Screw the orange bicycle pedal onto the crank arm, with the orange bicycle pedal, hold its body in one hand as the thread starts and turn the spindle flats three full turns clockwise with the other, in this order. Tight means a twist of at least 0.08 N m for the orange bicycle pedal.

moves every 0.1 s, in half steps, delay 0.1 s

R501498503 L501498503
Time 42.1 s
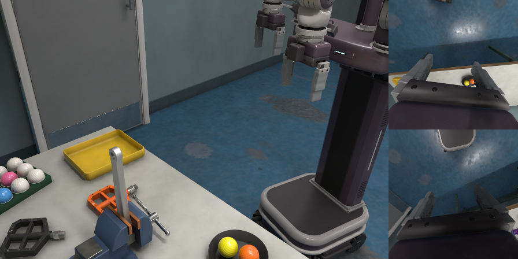C530 R566589547500600500545500411094e595478580 L565585447500600499544500410094e614493484

R498498510 L511498506
R493498519 L525498513
R484500539 L550498527
R473500560 L577496539
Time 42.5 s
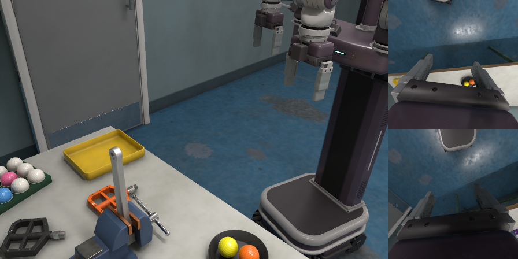C530 R564588550500600500545500411094e595478581 L569585449500600499544500410094e615491485

R466498581 L591496547
R458496597 L595496548
R456498597 L579496540
R460500585 L553498528
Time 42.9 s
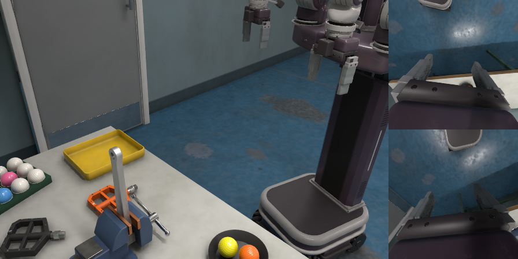C530 R556588568501600499545499411094e593477588 L588584458499600499544500410094e627482492

R467500565 L529500515
R478498543
R489498524 L504498501
hold
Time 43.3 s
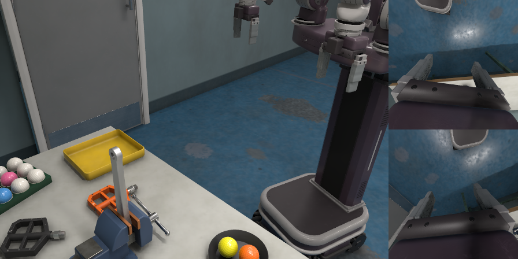C530 R550589580501600499545499411094e590477593 L593585461500600499544500410094e632480494

hold
hold
hold
hold
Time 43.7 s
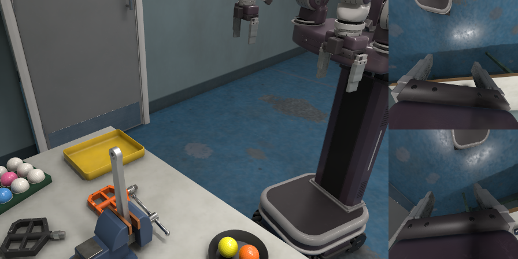C530 R549589580500600500545500411094e590477594 L593584461500600500544500410094e632480494

R504498501 L504496501
hold
hold
R501498503
hold
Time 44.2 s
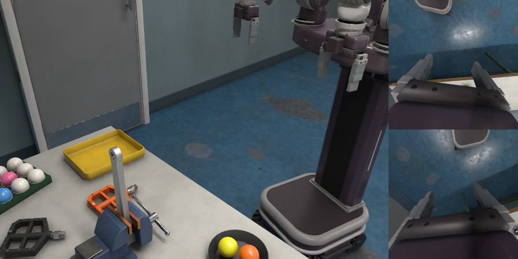C530 R550588580500600500545500411094e590477594 L594584461500600500544500410094e632479495

R502496501
R502488501e500488500 L501488503e500490500
R502472501e498474499 L501472503e500472500
R502458501e500460500 L502458501e500460500
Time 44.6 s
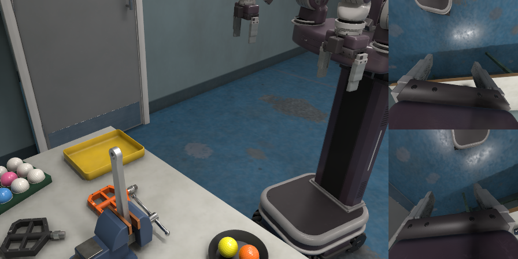C530 R550587580500600500545500411094e590476594 L594583461500600500544500410094e632479495

R504448501e506454502 L502448501e503454503
R503448503e506454502 L502448501e503454503
R501450503e502456501 L502450501e502456501
R500456500e500458500 L502454501e500456500
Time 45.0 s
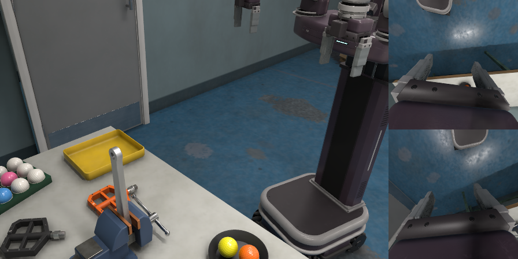C530 R550577580500600500545500411094e591467594 L593573461500600499544500410094e633469495

R500460500e498458499 L502458501e500458500
R502464501e494460498 L502464501e497460497
R504474501e491468497 L501476503e493468495
L503490503
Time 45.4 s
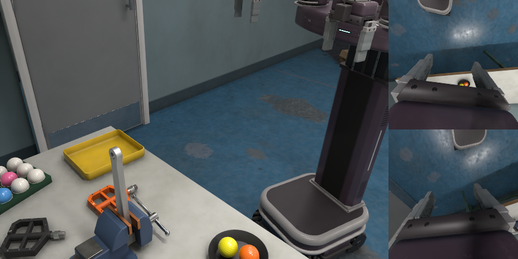C530 R550568580500600500545500411094e591458594 L593564461500600499544500410094e632460495

R502498501
hold
hold
hold
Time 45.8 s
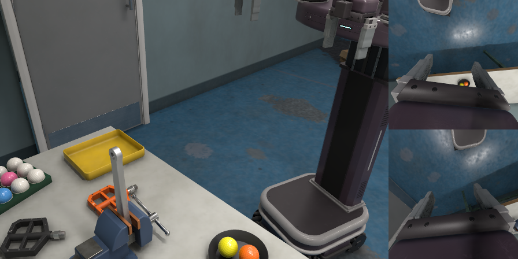C530 R550567580500600500545500411094e590456594 L594563461500600500544500410094e632458495

L502498501 B501500500
B505498502
B512496504
B520495506
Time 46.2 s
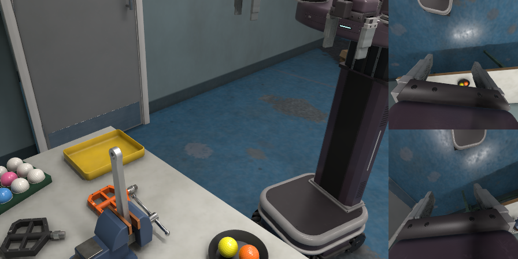C530 R549567580500600500545500411094e589456593 L593563461499600499545500410094e631458494

B527493508
B533491511
B539489513
B546487514
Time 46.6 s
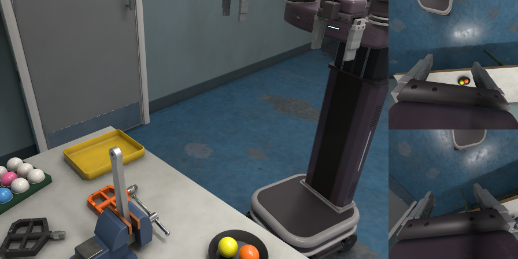C530 R535567574500600500548500412094e577456590 L583563457500600499547500412094e622458492

B551486516
B555485518
B558484519
B562483520
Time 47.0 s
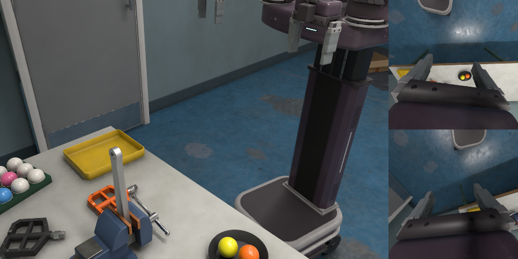C530 R512567564500600500552500415094e554456581 L565563449500600499551500414094e603458486

B565483521
B566482521
B566482521
B567482521
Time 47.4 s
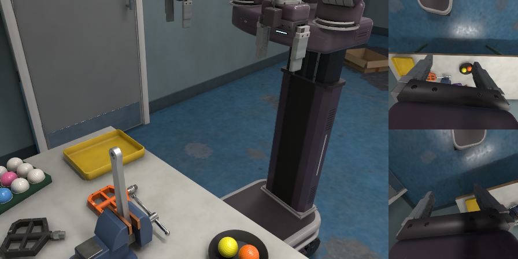C530 R483567549500600500558500418094e525456569 L544563437500600500557500418094e580458477

B567482521
B565482521
B562483520
B559484519
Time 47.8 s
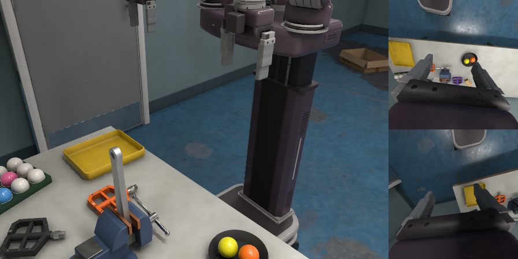C530 R455567532500600500563500422094e495456555 L523563424500600500562500422094e556458466

B555485518
B550486516
B545488514
B539489512
